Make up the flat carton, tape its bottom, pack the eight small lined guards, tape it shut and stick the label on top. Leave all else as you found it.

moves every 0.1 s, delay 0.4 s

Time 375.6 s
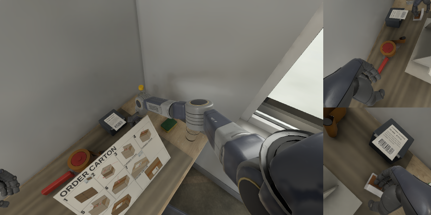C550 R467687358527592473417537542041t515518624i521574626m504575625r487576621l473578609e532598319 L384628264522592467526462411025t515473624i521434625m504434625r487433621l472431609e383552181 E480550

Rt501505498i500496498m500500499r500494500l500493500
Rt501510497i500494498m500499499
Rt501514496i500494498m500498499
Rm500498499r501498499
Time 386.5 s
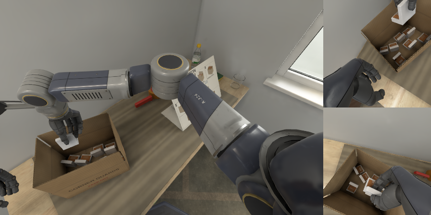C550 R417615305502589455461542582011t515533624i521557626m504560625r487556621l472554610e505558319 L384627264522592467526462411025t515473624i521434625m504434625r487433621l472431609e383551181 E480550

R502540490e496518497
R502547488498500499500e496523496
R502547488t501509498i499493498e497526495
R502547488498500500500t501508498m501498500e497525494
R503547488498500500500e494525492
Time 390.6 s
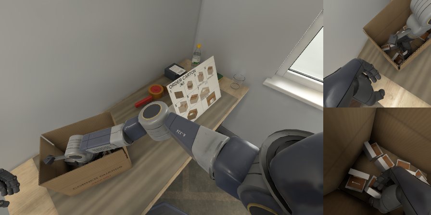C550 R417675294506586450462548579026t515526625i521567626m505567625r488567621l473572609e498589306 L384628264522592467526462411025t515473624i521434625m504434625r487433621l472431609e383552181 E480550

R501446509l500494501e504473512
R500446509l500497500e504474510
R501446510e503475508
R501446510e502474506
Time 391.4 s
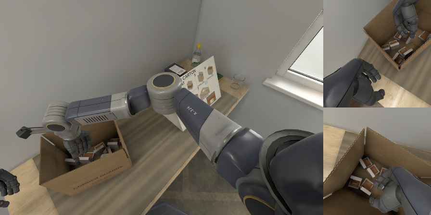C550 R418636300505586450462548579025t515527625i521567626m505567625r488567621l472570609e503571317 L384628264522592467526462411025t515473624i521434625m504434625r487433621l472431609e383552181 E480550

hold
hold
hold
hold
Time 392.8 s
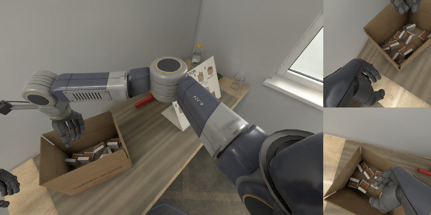C550 R418617305505586449461548578025t515527625i521567626m505567625r488567621l472570609e505560319 L384628264521592467525462411025t515473624i521434625m504434625r487433621l472431609e383552181 E480550

R527499512504483506500 L491497505506516500500
R526499511504483506500 L491497504506517499500e497512505
R527499511504483506500 L491497504506517499500e496511508
R527499511504483506500 L491496505506516499500e496512508
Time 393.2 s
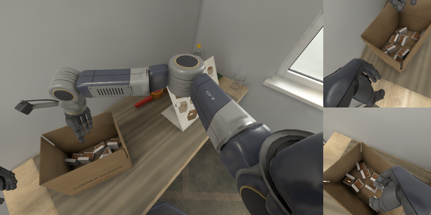C550 R426617309509589455443541571025t515527625i521567626m505567625r488567621l472570609e518561326 L381627266517594470507469405025t515473624i521434625m504434625r487433621l472431609e383558180 E480550

R527499512504483506500 L491496505506516499500e495510510
R527499512504483506500 L491496505506516499500
R526499511504483506500 L491497504506516499500
R526500510504483505500e529508498 L491497504506517499500
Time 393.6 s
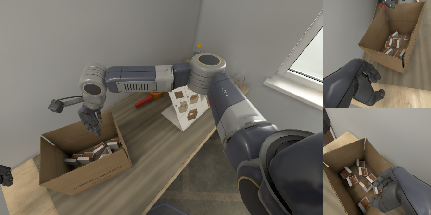C550 R439617315511593465421529554025t515527625i521567626m505567625r488567621l472570609e533564330 L375626269510597476479479404025t515473624i521434625m504434625r487433621l472431609e382563182 E480550

R526500511504483505500 L491497504506517500500
R525500511504482506500 L491496505506516500500
R525501510504482506500 L491497505506516499500
R527501511505483506500 L490497505506516499500e493501519
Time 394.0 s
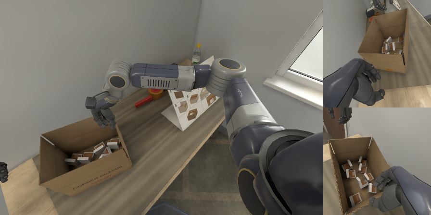C550 R450617321510596474407518533025t515527625i521567626m505567625r488567621l472570609e548568330 L370624271507598484456488411025t515473624i521434625m504434625r487433621l472431609e380568186 E480550

R528502512505483506500 L490497504506516499500
R529503513504483506500 L491496504506516499500
R530504513504483506500e518512491 L491496505505516500500
R529505513504482506500e517510491 L491497505505516500500
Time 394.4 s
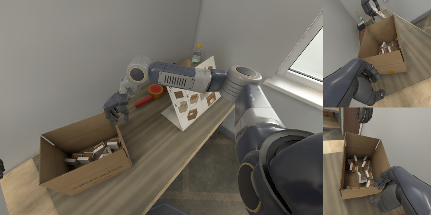C550 R460617326507598482401509508025t515527625i521567626m505567625r488567621l472570609e560574328 L366623274505599491435497424025t515473624i521434625m504434625r487433621l472431609e378571192 E480550

R528506512504482506500 L491497504505515499500
R528505512504483505500 L495498502504510500500
R526505511504484505500
R516503506503490503500 L502499499
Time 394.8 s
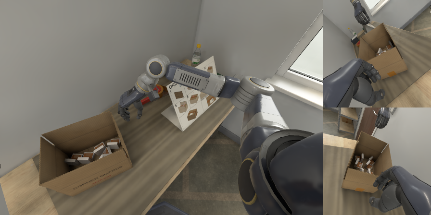C550 R472619332501600490402500483025t515527625i521567626m505567625r488567621l472570609e570580324 L361622276506600499419504442025t515473624i521434625m504434625r487433621l472431609e375572200 E480550

hold
L501499499
R501500500500500500500
hold
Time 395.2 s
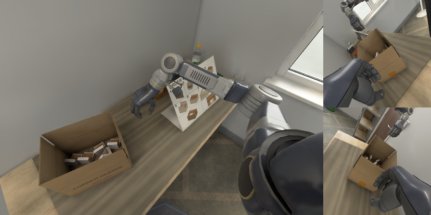C550 R483621338494600496410493458025t515527625i521567626m505567625r488567621l472570609e576585319 L358622278506600504411507455025t515473624i521434625m504434625r487433621l472431609e374572206 E480550

hold
R501499499
hold
hold
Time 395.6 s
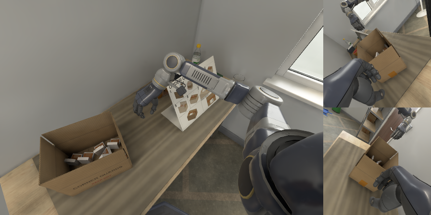C550 R485622339494600497411493455025t515527625i521567626m505567625r488567621l472570609e576585319 L358622278506600504411507455025t515473624i521434625m504434625r487433621l472431609e374572206 E480550

R501499499 L502499499
hold
R501499499
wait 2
Lt504498500i500495501m500499501
Lt528485497i501477501m499486504r500494502l500499500
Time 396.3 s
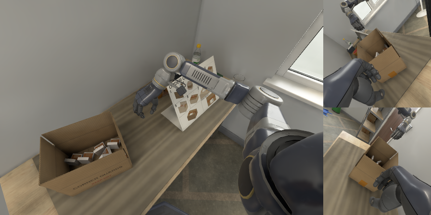C550 R484622339494600497411493455025t515527625i521567626m505567625r488567621l472570609e576585319 L358621278506600504411507455025t515473624i521434625m504434625r487433621l472431609e374572206 E480550

Lt547466485i503449492m499465504r499482503l497490500
Lt545450469i505440480m500435491r497453497l493474495
Lt519443458i504454476m501435478r496440484l490460486
Lt494455464i502477483r496447475l491461479
Lt487475480i501490491l495474482
Lt490491494i501493493m500491491r499489489
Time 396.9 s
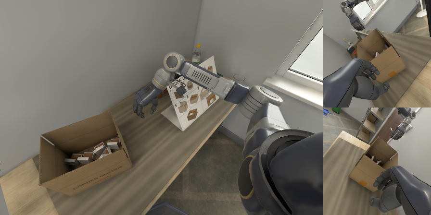C550 R484622339494600497411493455025t515527625i521567626m505567625r488567621l472570609e576585319 L358621278506600504411507455032t544459621i522407626m504417629r487425623l471428609e374572206 E480550

Lt495497499r500496495l500496496
Rt505502500i500504500m499501501
Rt529515497i501525500m499512503r499506502l500501500 Lt498499500
Rt547534484i504553490m499543503r498518503l497510500 Ll500500499
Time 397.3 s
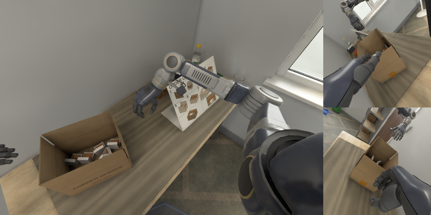C550 R484622339494600497411493455025t515527625i521567626m505567625r488567621l472570609e576585319 L358621278506600504411507455028t561400576i526361601m504353608r482359602l460381590e374572206 E480550

Rt544550468i505562477m500570488r497547497l492526495 Lt499499499
Rt518557457i504544476m501565477r496560483l490541485
Rt493546463i502521484m501537479r497553475l492537481
Rt488526479i501508492m501513489
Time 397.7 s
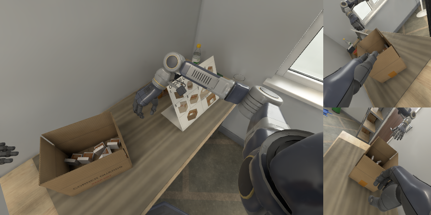C550 R484622339494600497411493455026t518528625i521570626m504568625r488567621l472570609e576585319 L358621278506600504411507455030t556397575i527356597m504347602r482356598l460377586e374572206 E480550

Rt491510492i500506494m500507492r499513488l499508493
Rt495503499i500504496l499506494
R501502499 L502501499
R501507499e499505502 L502507499e499506503
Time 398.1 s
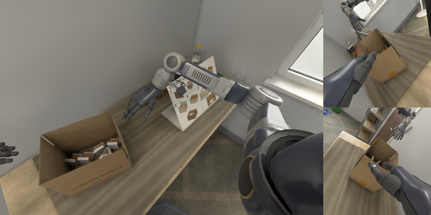C550 R484622339494600496411493455033t566594581i526638603m504646609r483632609l462611596e576585319 L358621278506600504411507455029t555396574i527356597m504347602r482356597l460377585e374572206 E480550

R501515499e499513502 L501515499e499514503
R501522500e499520501 L501521500e499521503
R501526500e499524500 L501525500500500500500e500524503
R502525499e499525499 L501525499e500524503
